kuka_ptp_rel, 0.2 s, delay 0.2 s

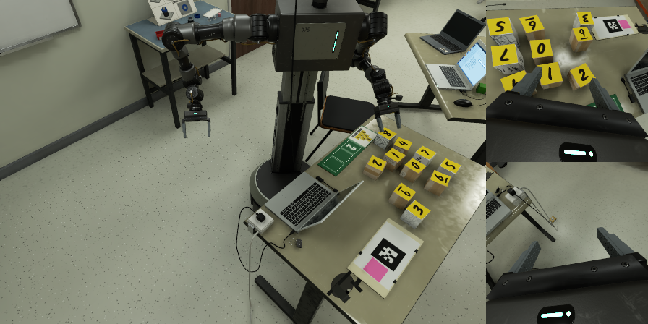R joints -55 88 -37 109 52 -9 -109, 273 -565 200, 77 4 -64, 5 -100 0, 110. L joints -46 8 25 139 -18 -45 -148, 277 408 226, 73 20 -66, 26 -96 0, 91. Torso joints 921. Base. Camera 1428 -369 1259, -67 2 -74, 3 100 0

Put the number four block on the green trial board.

R: PTP_REL {A1 0.02, A2 0.00, A3 0.01, A4 -0.07, A5 -0.05, A6 0.04, A7 0.08}
L: PTP_REL {A1 0.46, A2 -1.97, A3 2.69, A4 -2.76, A5 2.79, A6 -0.94, A7 0.56}
